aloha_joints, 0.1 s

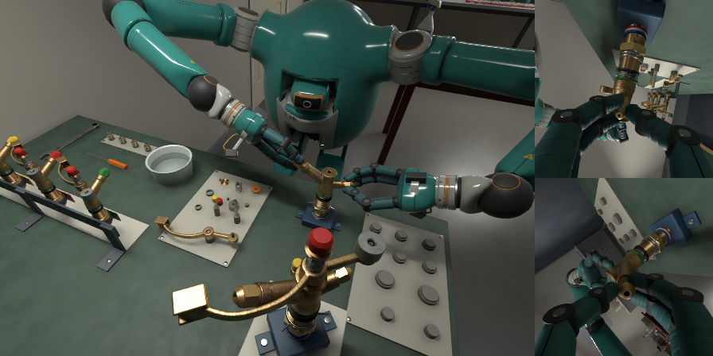R joints 121 65 -101 118 -14 12 -43, 445 62 171, 3 90 -44, -53 -35 -77, 9, tips 0 -13 145, 12 13 146, -12 14 146. L joints 88 92 -79 103 -9 59 0, 452 188 147, -8 -93 -36, 99 -2 -17, 2, tips 0 9 145, 12 -8 147, -12 -11 146. Torso joints 411. Base. Camera 881 174 537, -67 -27 -69, -39 92 2
[1.533, 1.612, -1.379, 1.802, -0.156, 1.030, -0.003, 0.02, 0.000, 0.009, 0.145, 0.012, -0.008, 0.147, -0.012, -0.011, 0.146, 2.113, 1.134, -1.763, 2.063, -0.243, 0.211, -0.744, 0.07, 0.000, -0.013, 0.145, 0.012, 0.013, 0.146, -0.012, 0.014, 0.146, 0.411, 0.000, 0.000, 0.000]

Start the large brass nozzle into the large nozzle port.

[1.465, 1.622, -1.289, 1.822, -0.197, 1.007, -0.407, 0.00, 0.000, 0.001, 0.142, 0.012, -0.002, 0.144, -0.012, -0.005, 0.144, 2.159, 1.123, -1.829, 2.061, 0.006, 0.216, -0.530, 0.00, 0.000, -0.004, 0.141, 0.012, 0.006, 0.143, -0.012, 0.007, 0.144, 0.412, 0.000, 0.000, 0.000]
